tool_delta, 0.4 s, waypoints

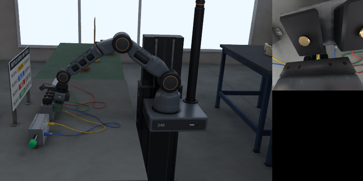R -385 646 1575, -20 98 -2, -9 0 100, 13. Base. Camera 699, 1 32 95, 100 -4 0

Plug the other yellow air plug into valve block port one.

R498500499500500500517 B500500500
